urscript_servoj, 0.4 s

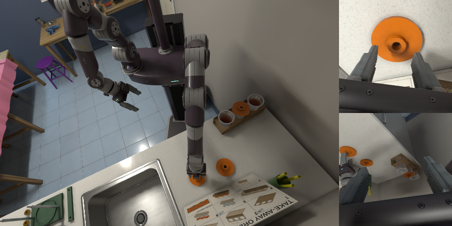R joints 11 13 3 143 -131 -42 30, 289 -118 346, -5 53 -85, -100 -8 1, 94. L joints 1 71 26 48 0 25 0, 587 195 55, 17 0 -99, -1 100 0, 60. Torso joints 969. Base. Camera 723 231 998, -48 -22 -85, -12 98 -18
servoj([0.1999, 0.2353, 0.0609, 2.4932, -2.2790, -0.7383, 0.5253]) # right
rq_move(0) # right
servoj([0.0133, 1.2445, 0.4531, 0.8355, 0.0025, 0.4366, -0.0004]) # left
rq_move(93) # left
set_torso([0.969])
set_base([0.000, 0.000, 0.0000])

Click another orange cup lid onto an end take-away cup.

servoj([0.1992, 0.2365, 0.0604, 2.4918, -2.2800, -0.7389, 0.5274]) # right
servoj([0.0159, 1.3016, 0.4289, 0.7917, 0.0044, 0.4479, -0.0040]) # left
set_base([0.000, 0.000, -0.0001])
